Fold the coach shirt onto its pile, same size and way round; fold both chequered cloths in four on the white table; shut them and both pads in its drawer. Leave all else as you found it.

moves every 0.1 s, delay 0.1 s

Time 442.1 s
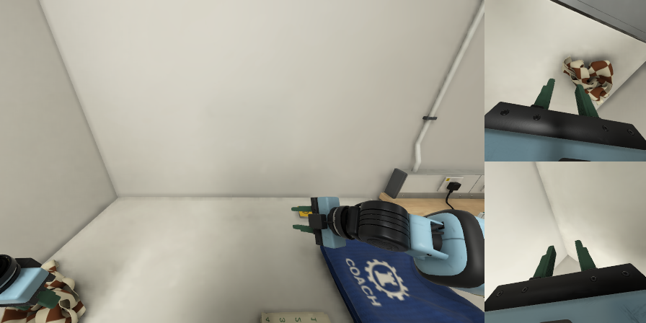C525 R541592342453557568500577436038e632568266 L389612297492597521401493490041e356535222 E500525

hold
hold
hold
hold
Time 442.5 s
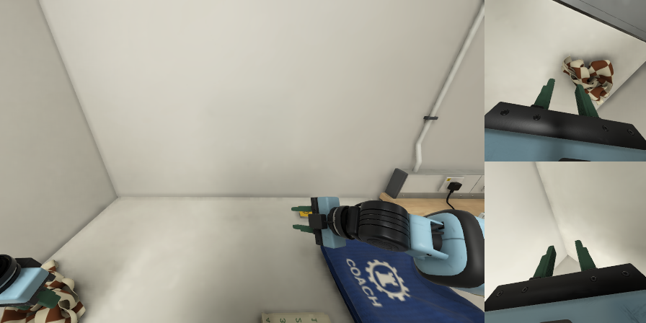C525 R541592342453557568500576436038e632568266 L389612297492597521401493490041e356535222 E500525

hold
L499504499502502500500
L499508497504504499496
L499512496506506498500
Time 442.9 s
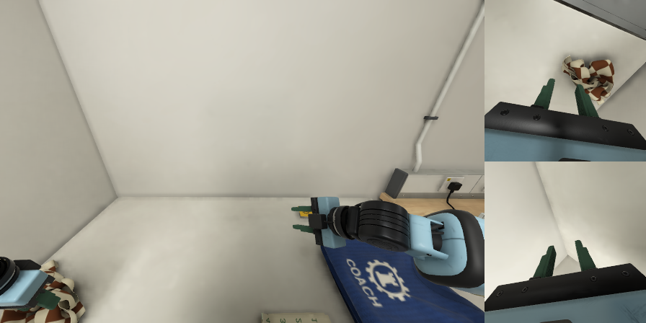C525 R541592342453557568500576436038e632568266 L389613296492597523401494492041e357534221 E500525

L498516495507508498496
L497521494509510497500
L496524492511511497497
L496524491512511497500
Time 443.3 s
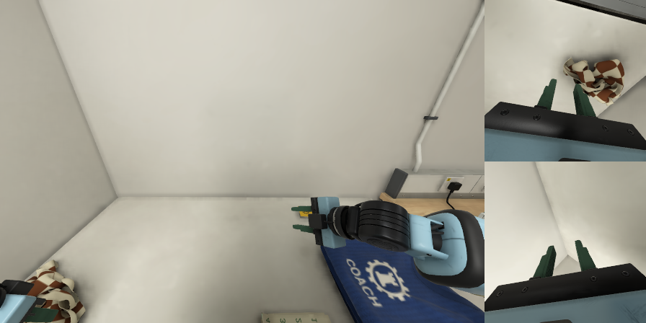C525 R541592342453557568500576436038e632568266 L388623294500593537400498506031e359528216 E500525

L498524492511512497500
L499524496509510497500
L500524501506506498500
L501522506503503499500
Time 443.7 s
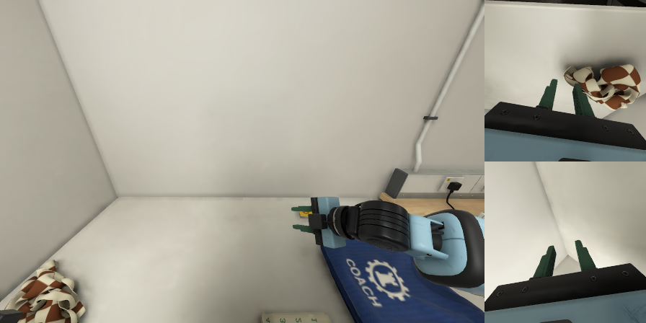C525 R541592342453557568500576436038e632568266 L387633292510587548402500520031e357532214 E500525

L502519509
L502514508
L501510505
L501505502
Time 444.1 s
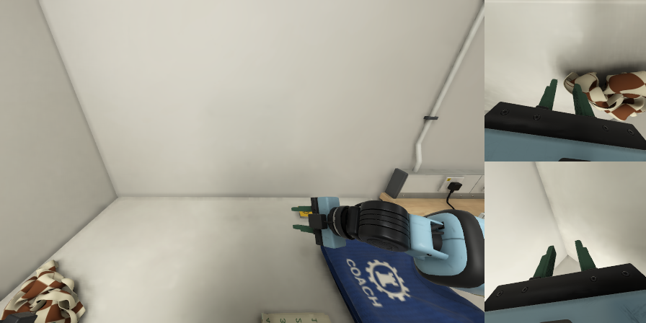C525 R541592342453557568500576436038e632568266 L388639295511587549402500521031e356539216 E500525

hold
hold
L500501501
L500503502
L500505502
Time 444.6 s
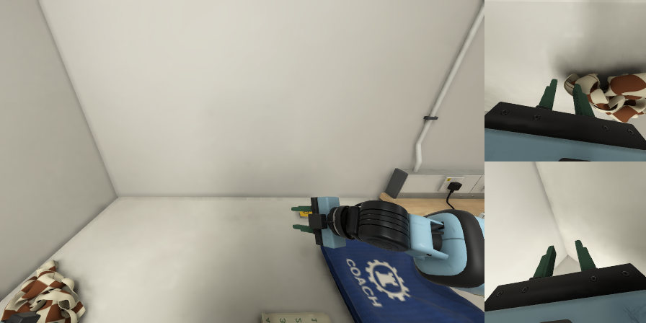C525 R541592342453557568500576436038e632568266 L388640295510587549402500521031e355541217 E500525

L501507502
L501508503
L501509504
L501508503
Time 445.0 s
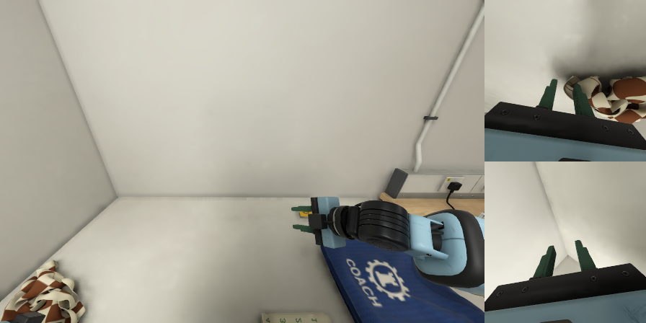C525 R541592342453557568500576436038e632568266 L389643297511587549402500521031e355545219 E500525

L501507502
L501505502
L500504502
L500502501
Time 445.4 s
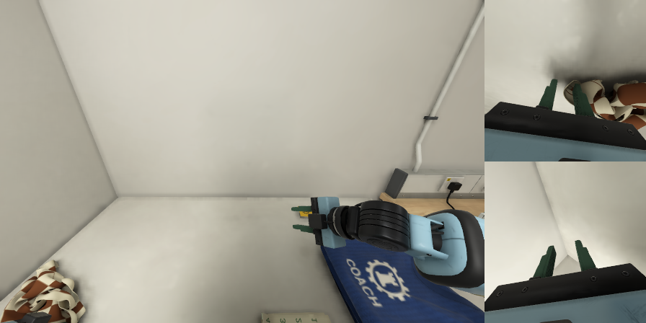C525 R541592342453557568500576436038e632568266 L389646298511587549402500521031e354548220 E500525

hold
hold
L500500500500500500469
hold
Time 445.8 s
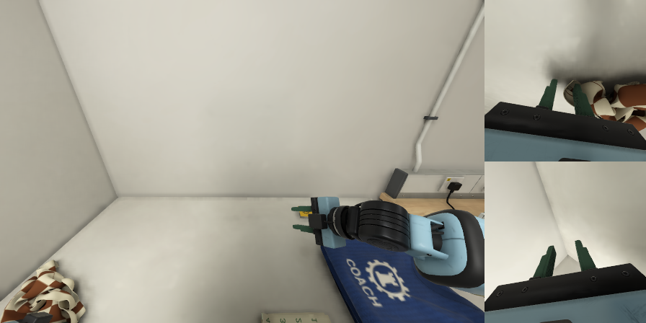C525 R541592342453557568500576436038e632568266 L389646298510587549402500521031e354548220 E500525

hold
hold
hold
hold
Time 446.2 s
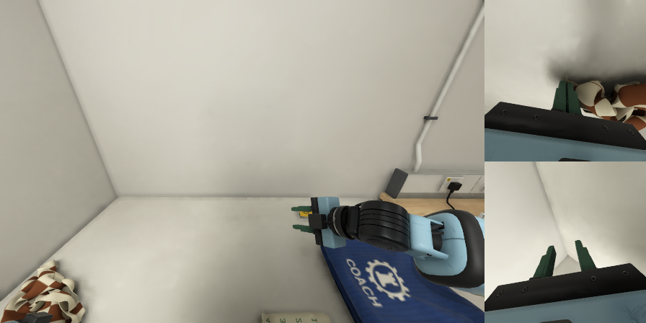C525 R541592342453557568500576436038e632568266 L389646298510587549402500521002e354548220 E500525

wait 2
L500494503500501500500
L499487506500503500500
L498479508500504500500
L497473511500505500500
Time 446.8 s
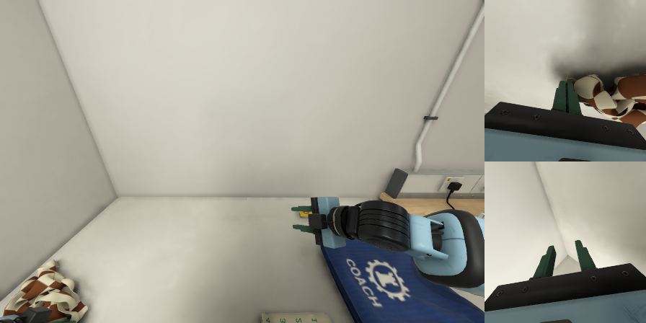C525 R541592342453557568500576436038e632568266 L389641300512587549403500524002e355544219 E500525

L498466514500507500500
L497461517501509500500
L499459518502510502500e503485496
L502458520505511503500
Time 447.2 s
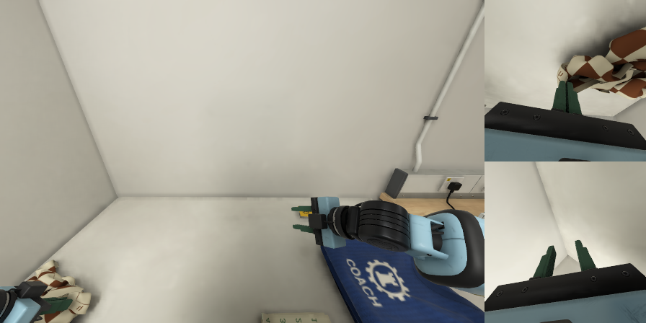C525 R541592342453557568500576436038e632568266 L387628306516586548406499534002e356538219 E500525

L505459521506511504500
L505459521507512505500
L505459521507512505500
L505459521507512505500
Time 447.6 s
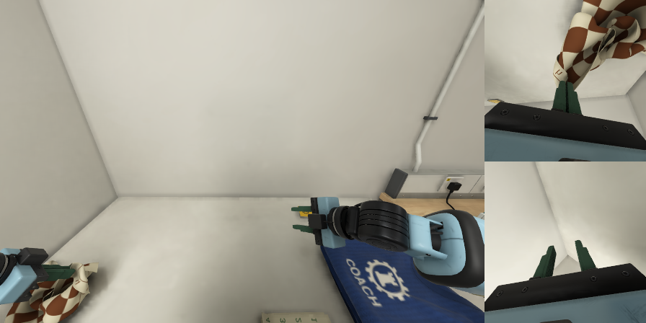C525 R541592342453557568500576436038e632568266 L389610314519583552413489549002e357535217 E500525

L505459521507512505500
L505459521507512504500
L505459521508512504500
L505459520508511505500
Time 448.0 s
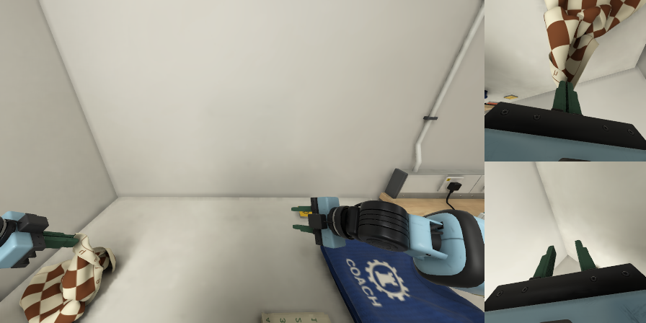C525 R541592342453557568500576436038e632568266 L391592323524579557424478562002e356538218 E500525

L510460519508511505500
L515460518508511505500
L516461517508510505500e502564539
L517461516508510504500e508552544
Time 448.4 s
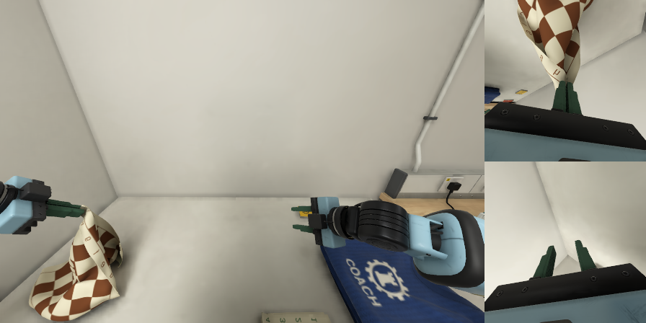C525 R541592342453557568500576436038e632568266 L396574331528573562438465570002e354552226 E500525

L519460516509510504500
L520459516509510505500
L519461516509510505500
L519460516509511505500
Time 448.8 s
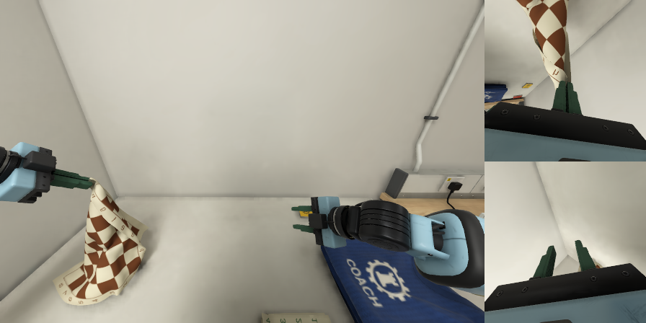C525 R541591342453557568500576436038e632568266 L404557337533567566451452573002e359567244 E500525

L519460515509511504500
L519460515508510504500
L519460515509510504500
L520461515509510505500
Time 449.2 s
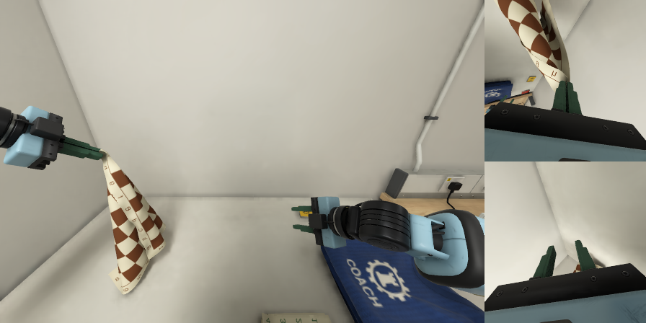C525 R541591342453557568500576436038e632568266 L412539344540562568467440573002e366566261 E500525

L524464513508509505500
L530468512507508504500
L533472511507506504500
L536472510507506504500
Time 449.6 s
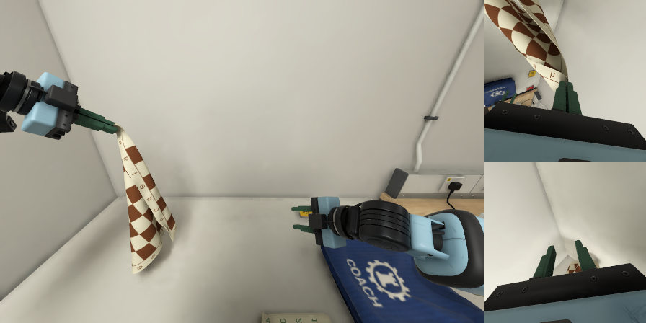C525 R541592342453557568500576436038e632568266 L424525350545557569481431569002e374559274 E500525

L536473510506505503500
L537473510506505503500
L536473510506506504500
L536473510506506504500
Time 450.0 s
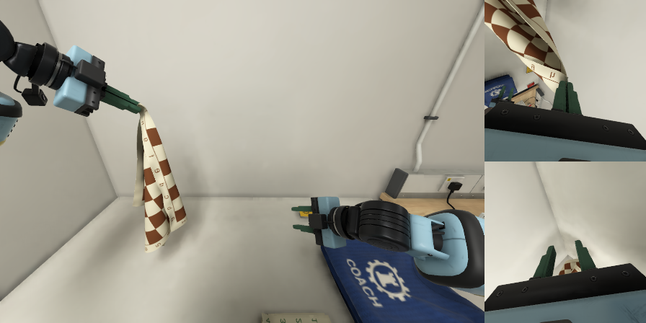C525 R541592342453557568500576436038e632568266 L441511354548553570492423564002e388548286 E500525

L532477508506505503500
L526480507505504503500
L519485505504503502500
L514489503503502501500
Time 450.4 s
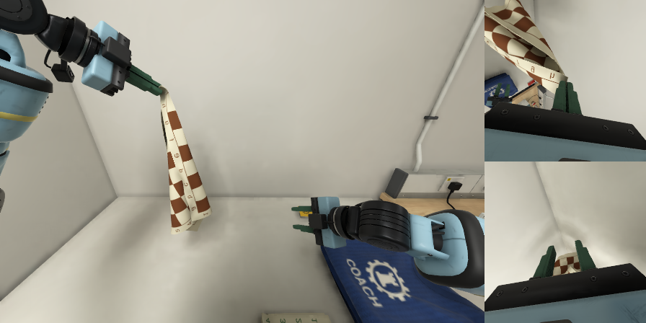C525 R541592342453557568500576436038e632568266 L452503357550551570499419559002e395543290 E500525

L507495502
L502498501
hold
hold
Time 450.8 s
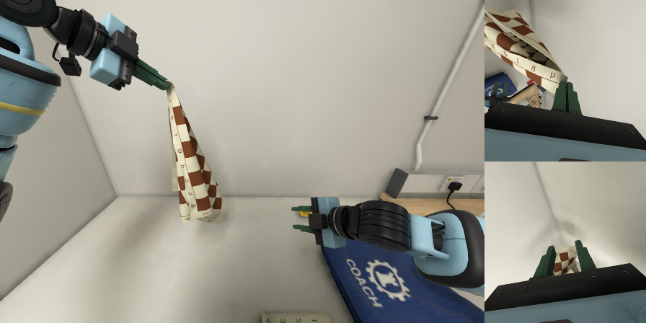C525 R541592342453557568500576436038e632568266 L455501358550550571500418557002e398540291 E500525

hold
hold
hold
hold
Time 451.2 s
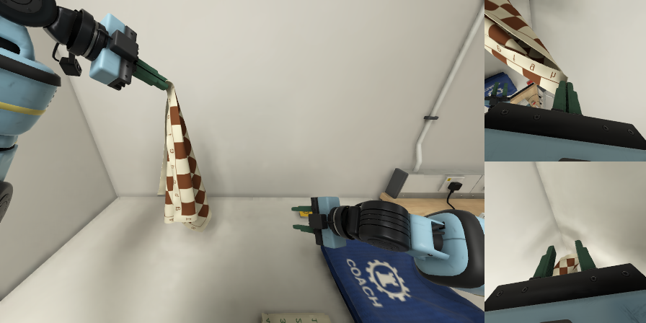C525 R541592342453557568500576436038e632568266 L455501358550549571500418557002e398540291 E500525

hold
hold
hold
hold
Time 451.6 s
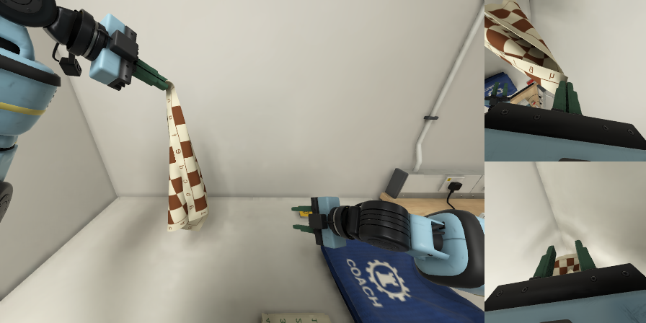C525 R541592342453557568500576436038e632568266 L455501358550550571500418558002e398540291 E500525

hold
hold
hold
hold
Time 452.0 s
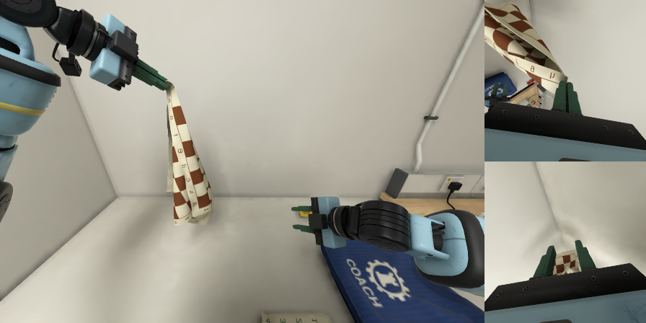C525 R541592342453557568500576436038e632568266 L455501358550550571500418558002e398540291 E500525

hold
hold
hold
hold
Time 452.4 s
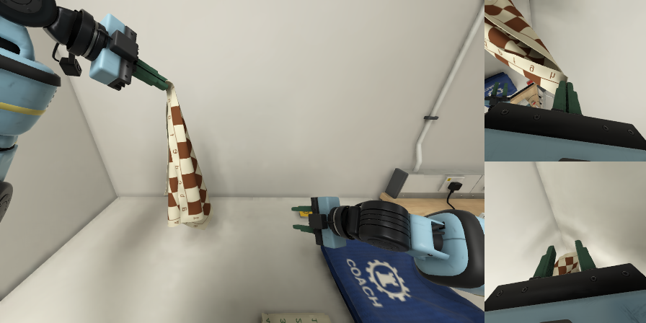C525 R541592342453557568500576436038e632568266 L455501358550550571500418558002e398540291 E500525

hold
hold
hold
hold
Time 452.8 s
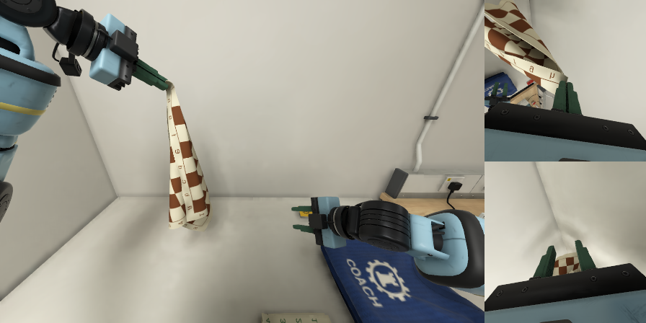C525 R541592342453557568500576436038e632568266 L455501358550550571499418558002e398540291 E500525

hold
hold
hold
hold
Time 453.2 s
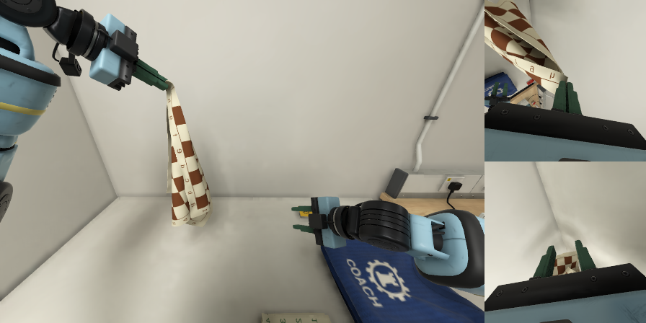C525 R541592342453557568500576436038e632568266 L455501358550550571500418558002e398540291 E500525

hold
hold
hold
hold
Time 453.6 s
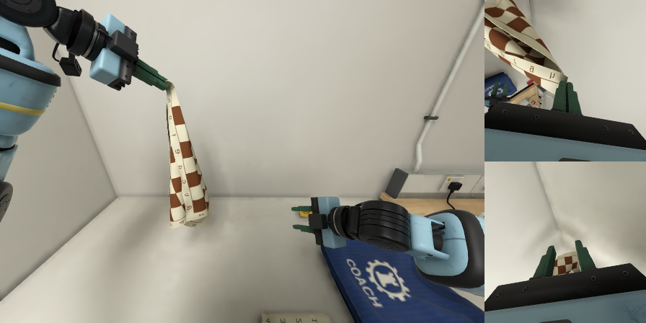C525 R541592342453557568500576436038e632568266 L455501358550550571500418558002e398540291 E500525

hold
hold
hold
hold
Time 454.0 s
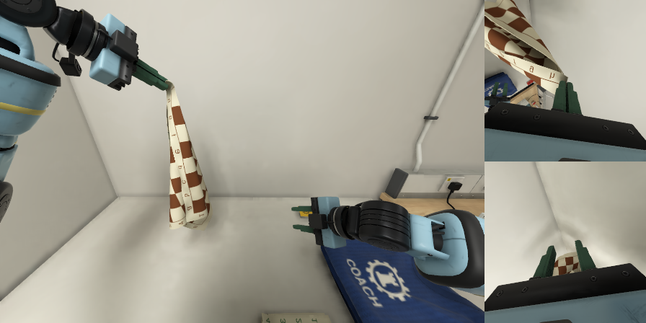C525 R541592342453557568500576436038e632568266 L455501358550550571500418558002e398540291 E500525

hold
hold
hold
hold
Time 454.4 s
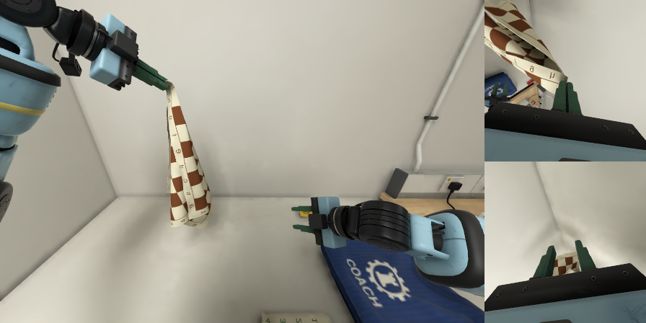C525 R541592342453557568500576436038e632568266 L455501358550550571500418558002e398540291 E500525

hold
hold
hold
hold
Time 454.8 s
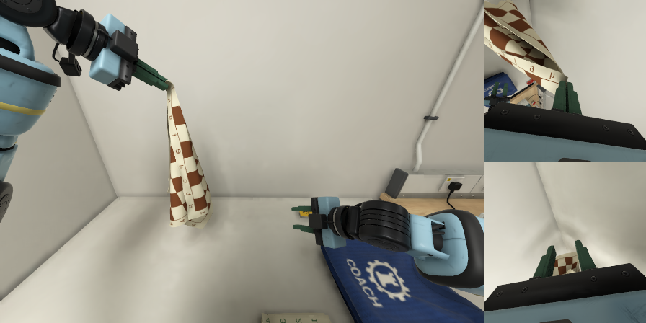C525 R541592342453557568500576436038e632568266 L455501358550550571500418558002e398540291 E500525

hold
hold
hold
hold
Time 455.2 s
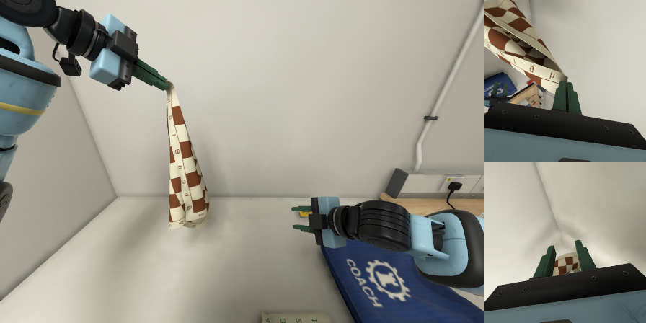C525 R541592342453557568500576436038e632568266 L455501358550550571500418558002e398540291 E500525

hold
hold
hold
hold
hold
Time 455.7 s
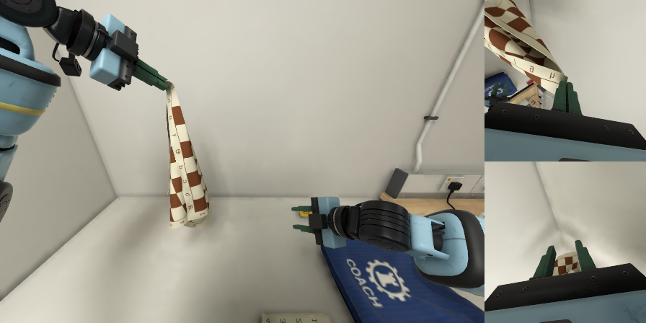C525 R541592342453557568500576436038e632568266 L455501358550550571500418558002e398540291 E500525

hold
hold
hold
hold
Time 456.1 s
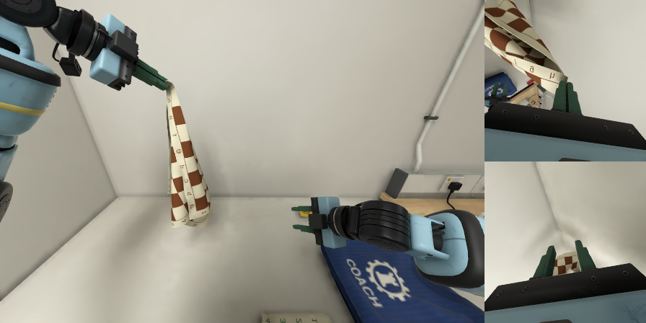C525 R541592342453557568500576436038e632568266 L455501358550550571500418558002e398540291 E500525

hold
hold
hold
hold
hold
